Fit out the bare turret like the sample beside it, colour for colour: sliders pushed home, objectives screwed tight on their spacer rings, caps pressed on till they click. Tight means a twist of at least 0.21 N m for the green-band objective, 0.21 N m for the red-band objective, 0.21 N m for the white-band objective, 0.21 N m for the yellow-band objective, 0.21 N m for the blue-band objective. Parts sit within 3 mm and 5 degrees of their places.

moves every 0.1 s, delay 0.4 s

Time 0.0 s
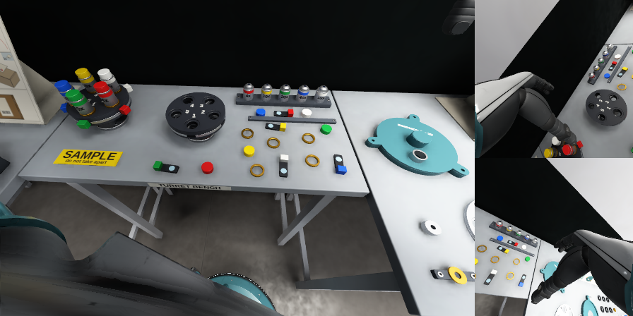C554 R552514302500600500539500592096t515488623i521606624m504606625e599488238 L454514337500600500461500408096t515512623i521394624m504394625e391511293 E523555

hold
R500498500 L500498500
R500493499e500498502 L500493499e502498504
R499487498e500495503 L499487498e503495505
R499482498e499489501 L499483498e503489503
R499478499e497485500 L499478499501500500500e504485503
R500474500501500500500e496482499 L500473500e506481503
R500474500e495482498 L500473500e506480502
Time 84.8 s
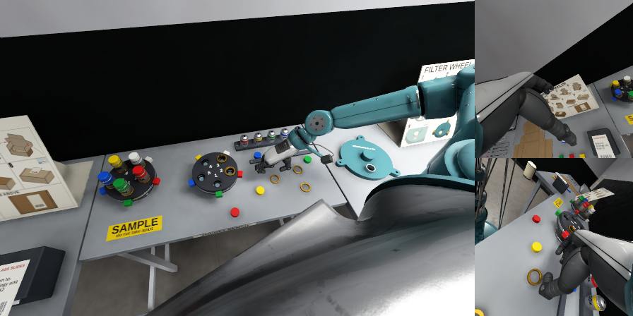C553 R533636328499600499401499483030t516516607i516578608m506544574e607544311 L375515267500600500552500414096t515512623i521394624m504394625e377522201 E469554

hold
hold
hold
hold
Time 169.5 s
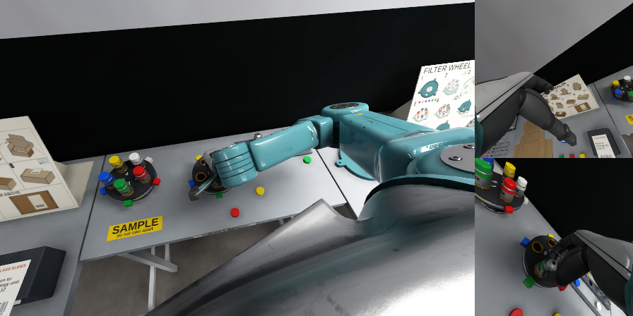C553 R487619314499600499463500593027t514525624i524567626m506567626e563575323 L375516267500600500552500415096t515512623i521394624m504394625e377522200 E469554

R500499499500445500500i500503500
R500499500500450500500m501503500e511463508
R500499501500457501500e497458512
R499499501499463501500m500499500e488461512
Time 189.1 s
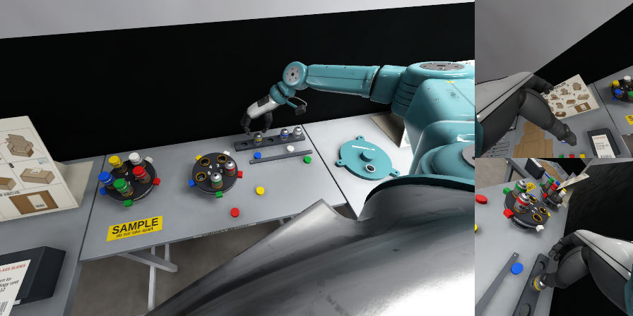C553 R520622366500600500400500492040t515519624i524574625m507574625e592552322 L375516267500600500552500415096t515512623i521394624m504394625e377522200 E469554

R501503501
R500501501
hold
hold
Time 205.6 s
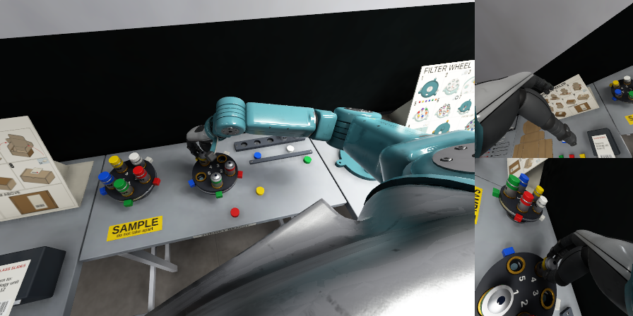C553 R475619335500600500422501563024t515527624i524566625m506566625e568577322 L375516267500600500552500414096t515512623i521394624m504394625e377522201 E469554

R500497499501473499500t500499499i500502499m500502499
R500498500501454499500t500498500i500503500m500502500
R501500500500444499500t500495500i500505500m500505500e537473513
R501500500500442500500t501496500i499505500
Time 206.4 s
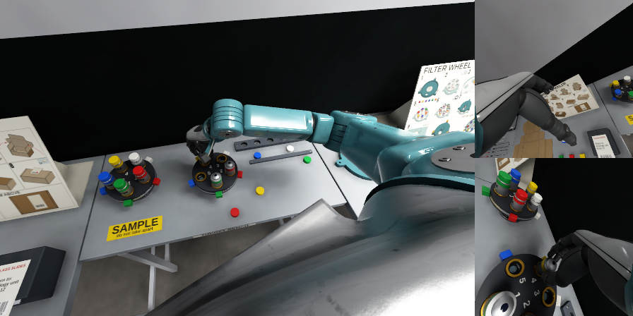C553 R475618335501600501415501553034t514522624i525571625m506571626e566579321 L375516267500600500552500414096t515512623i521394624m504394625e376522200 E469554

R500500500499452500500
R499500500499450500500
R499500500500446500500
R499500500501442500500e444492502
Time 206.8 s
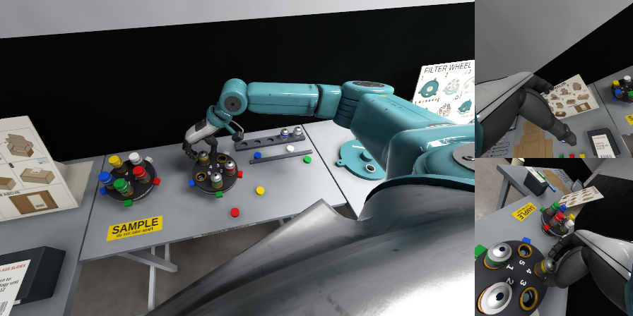C553 R475618335500600501400500490038t515520624i524573625m506573626e569565327 L375516267500600500552500415096t515512623i521394624m504394625e377522200 E469554

R499500499500441500500
R500500499501441499500e437484494
R500500500501440499500
R500499501502441499500t500502500i500498500m500497499
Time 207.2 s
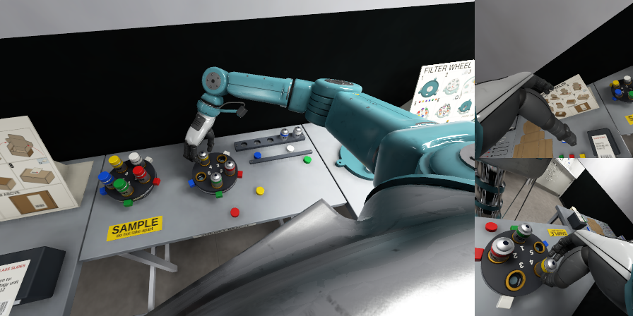C553 R475618335499600500442500419038t515520624i524573625m506573626e554565329 L375516267500600500552500415096t515512623i521394624m504394625e377522200 E469554

R500502500502450499500t500504500i500496500m500494499
R501503501502464498500t500504500i500496500m500495500
R501503501501493498500t500504500i500496500m500496500
R500501501501522499500t500503500i500496500m500496500e511500505
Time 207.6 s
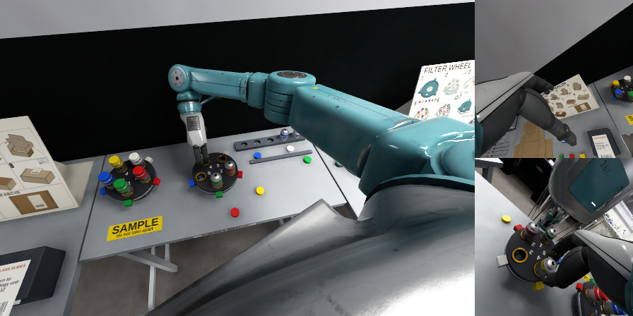C553 R475618335498600499526500403038t515520624i524573625m506573626e528559327 L375516267500600500552500415096t515512623i521394624m504394625e377522200 E469554

R501501500500543500500t500500501i500496500m500495500
R501500500500554500500i500501500m500501500
R501500501500559500500t501508498i499498499m500497498e556511515
R500500501500560501500t502517495i499494498m500494497
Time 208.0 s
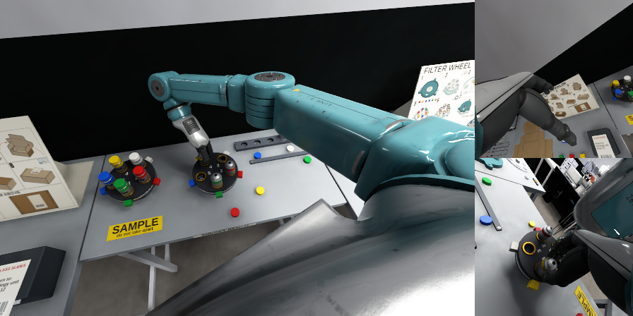C553 R475619335500600500555500416029t515524624i524568625m506567625e518557322 L375516267500600500552500415096t515512623i521394624m504394625e377522201 E469554

R500500500500561501500t502520494i499490498m499490497
R500499500499560501500m499490497e562505502
R500499500499556501500t502519495i499490498m499489497
R500499500499552501500
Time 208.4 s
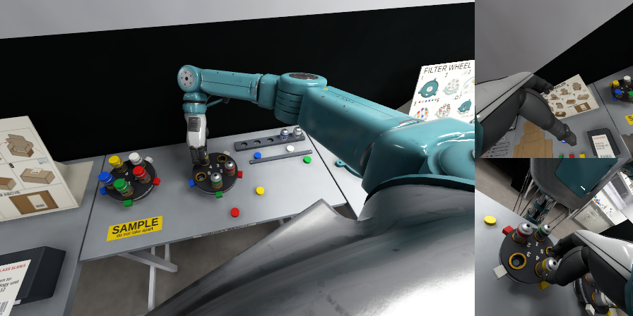C553 R475619335500600501490501400028t515524625i524567625m506567625e534561328 L375516267500600500552500414096t515512623i521394624m504394625e377522200 E469554

R501499500500549501500
R500499499500547501500m500490496e527508492
R500500499500545502500e516526486
R500500499500549501500e506541480
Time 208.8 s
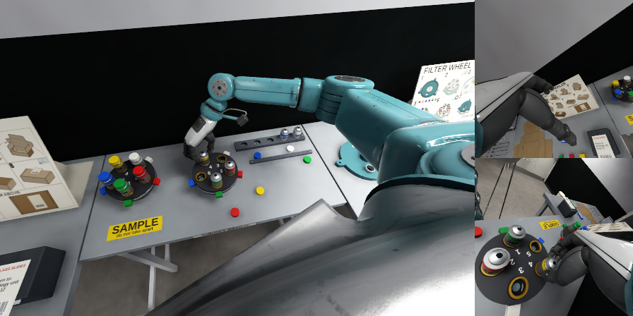C553 R475619335501600501413501451024t515527624i524566625m506566625e559563330 L375516267500600500552500414096t515512623i521394624m504394625e377522200 E469554

R500500499500554500500
R500500500500558501500e480534483
R500499500501559501500t502516496i498492498m500491497
R500499500501553501500t501507499i499497499m500496499
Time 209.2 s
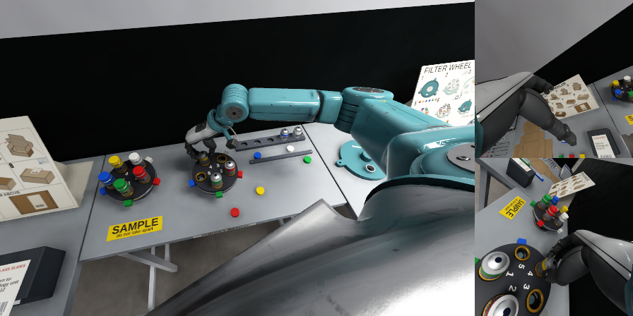C553 R475619335500600500401500517024t515527624i524566625m506566625e570567326 L375516267500600500552500415096t515512623i521394624m504394625e377522200 E469554

R500499500501542501500t499500500i500501500m500501500
R500498500500514500500t500499500
R500496500500484500500t500499500i500502500m500502500e513491507
R500496500501461500500t500498500i500502500m500502500e532480512
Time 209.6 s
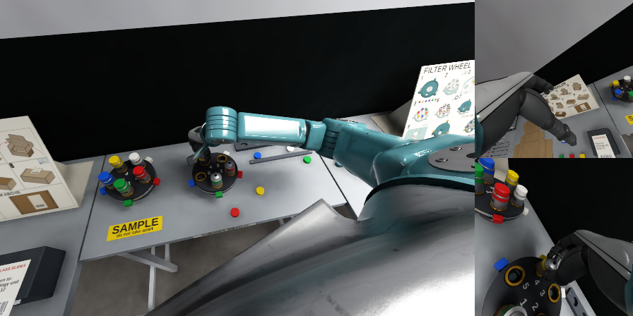C553 R475619335500600500447500585024t515527624i524566625m506566625e562582319 L375516267500600500552500415096t515512623i521394624m504394625e377522201 E469554

R501498500501447500500t500496500i500505500m500505500
R500500499500442500500t500495500i500505500
R500499499500442500500t501497500e520468515
R499499500500447501500e508460520
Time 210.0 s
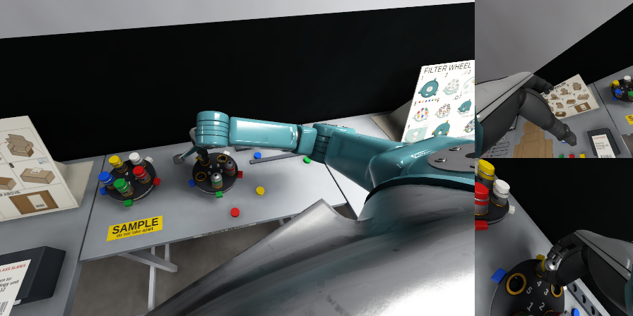C553 R475618335500600500451500587029t515524625i524568626m506568626e557585317 L375516267500600500552500415096t515512623i521394624m504394625e377522200 E469554

R500498502499453501500e497465518
R500499502499455501500
R500499501499453501500
R499499500500451500500
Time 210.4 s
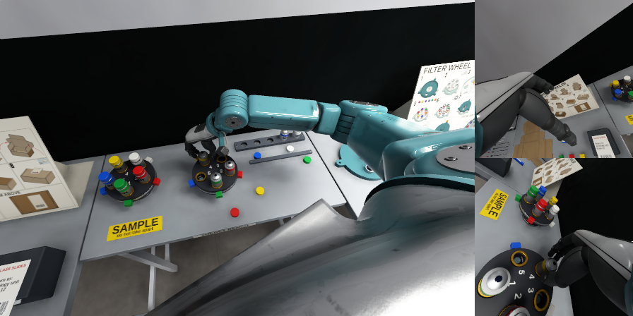C553 R475618334501600501402501522038t515520624i524573626m506573626e570573323 L375516267500600500552500415096t515512623i521394624m504394625e376522200 E469554

R499500500500448500500
R499500500500444500500
R500500499500441500500
R500500499501440499500e437483496
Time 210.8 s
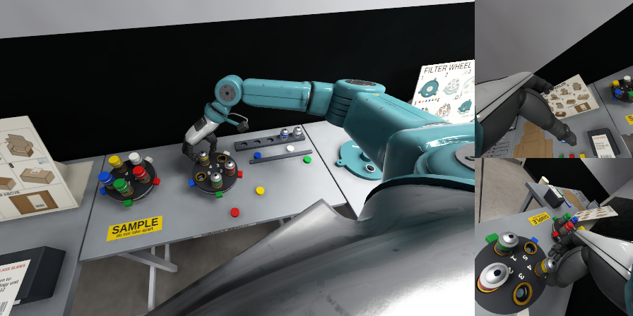C553 R475618335500600500407500463038t515520624i524573626m506573626e565564328 L375516267500600500552500415096t515512623i521394624m504394625e377522201 E469554

R500500500502440499500
R500499501502440499500t500502500i499499500m500499500
R500501500501447498500t500506500i499494500m500494500
R500503500501456498500
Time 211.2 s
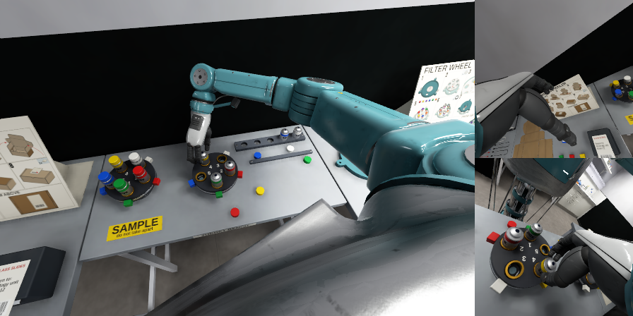C553 R475618335499600499473499404038t515520624i524573626m506573626e544564329 L375516267500600500552500415096t515512623i521394624m504394625e377522200 E469554

R500503500501471499500t500505500i500494500m500494500
R500501500501487499500t499500500i500494500m500494500
R501500501i500499500m500494500
Rt500506499i500497499m500498499
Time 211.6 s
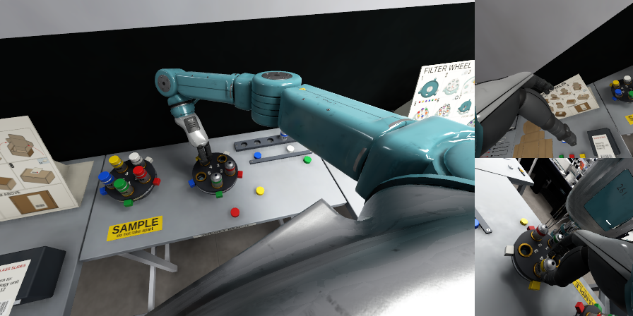C553 R475618335499600499545500411034t515522625i524572626m506571626e521558324 L375516267500600500552500415096t515512623i521394624m504394625e377522201 E469554

Rt501515496i499494498m500496497
R500501501501510500500t502522494i499490497m500492496
R500501501501524500500t502516496i499493498m500493497e512500507
R501500500500539500500i499492498
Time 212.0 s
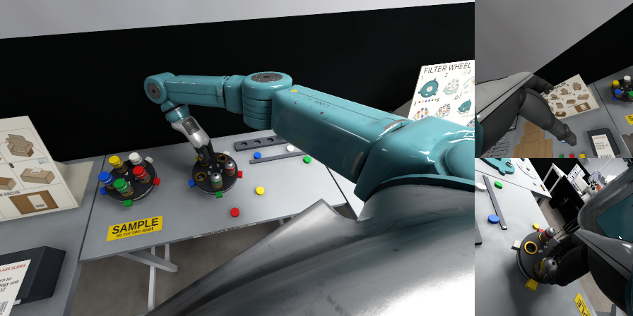C553 R475619334500600499567500426028t515523625i524567626m506565626e516557322 L375516267500600500552500414096t515512623i521394624m504394625e377522201 E469554

R501500500500551500500t503517496i499491498m500492497
R501501501500557501500t503519494i498490497m500491496
R501500501500559501500t504521494m499490496e560511513
R501500500499560501500
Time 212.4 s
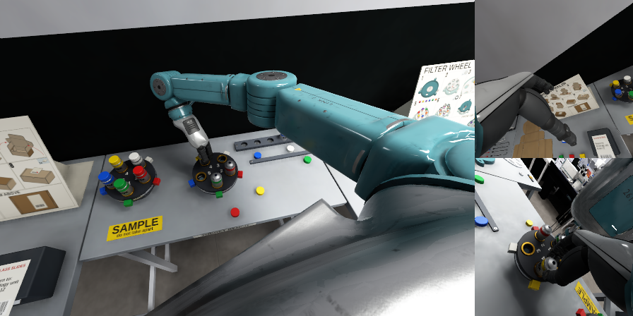C553 R475619335500600500554500416024t514526624i524566625m506565625e519557323 L375516267500600500552500415096t515512623i521394624m504394625e377522201 E469554

R501500500499561501500i498489497
R501500500499558501500e557503500
R501500500499553501500
R501500500499550501500
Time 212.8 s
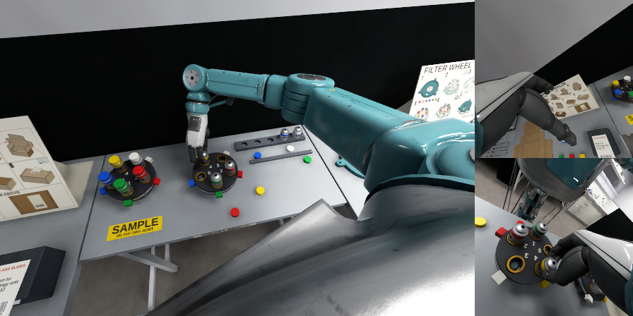C553 R475619335500600501466501406024t515527624i524566625m506565625e539562329 L375516267500600500552500414096t515512623i521394624m504394625e377522201 E469554

R501500499499547501500e529502494
R500500498500545501500e519518489
R500500498500547501500e509537481
R500500498500552501500e498543478
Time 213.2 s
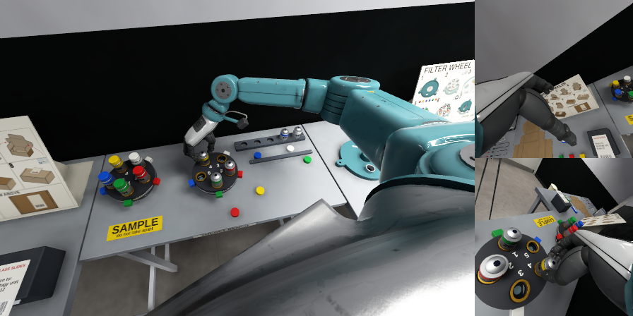C553 R475619335501600501412501453024t515527624i524566625m505565625e562563329 L375516267500600500552500414096t515512623i521394624m504394625e377522201 E469554

R500500499500556500500
R500500499500559500500
R500500499501556501500t502511497i499494498m500495498
R499500499501547501500t500501500i500499500m500499500
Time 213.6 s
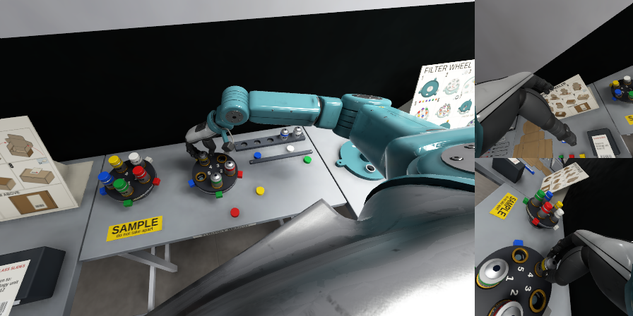C553 R475619335500600500404500529024t515527624i524566626m505565625e570570324 L375516267500600500552500414096t515512623i521394624m504394625e377522200 E469554

R499499499501526500500t500499500i500501500m500501500
R500497499501495499500t500499500i500502500m500502500
R500496500500469499500t501499500i500502500m500502500
R500498500500452500500t500498500i500503500m500502500
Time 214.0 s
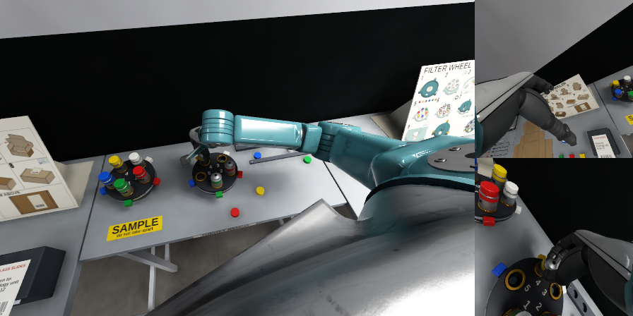C553 R475619335499600500456500590025t515526624i524567625m505565625e560584318 L375516267500600500552500415096t515512623i521394624m504394625e377522201 E469554

R500499500500444500500t500495500i500505500m500506500
R500499500500442500500m501505500e527468515
R499499500500444501500t500497500e514459520
R500499500499449501500e502460520
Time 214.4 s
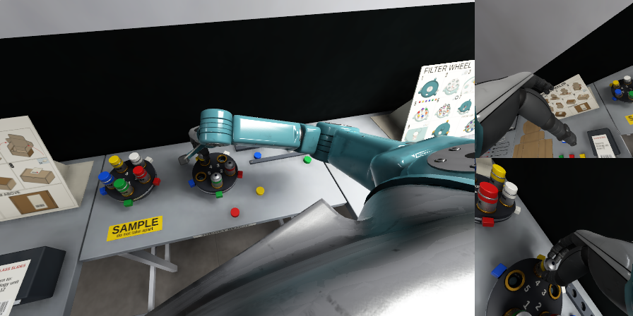C553 R475618335500600500449500586029t515524624i524569626m505568625e559584318 L375516267500600500552500414096t515512623i521394624m504394625e377522200 E469554

R501499502499453501500
R500499502499453500500
R499500500500451500500
R499499500500449500500
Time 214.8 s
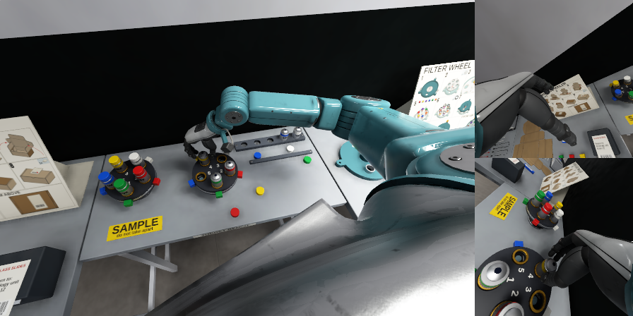C553 R475618334501600501401501512038t515520624i524573626m506573625e570571324 L375516267500600500552500414096t515512623i521394624m504394625e377522200 E469554

R500500500500445500500
R499500500500442500500
R499500499500440500500e438484497
R500500499501440499500
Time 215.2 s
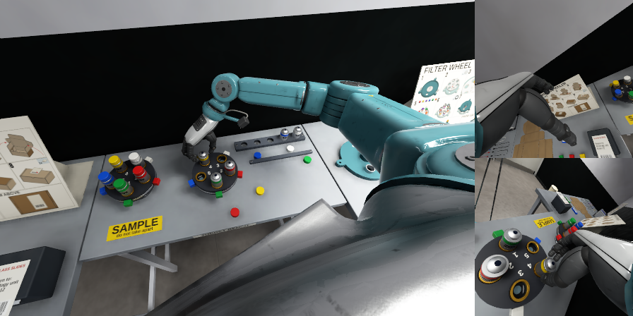C553 R475618335500600501417500444038t515520624i524574626m506573626e562565328 L375516267500600500552500415096t515512623i521394624m504394625e377522200 E469554

R500499500502440499500
R500501500501444499500t500506500i500495500m500495500
R500502501501453499500i500494500
R500503501502471499500t500506500i500494500m500495500e481493492
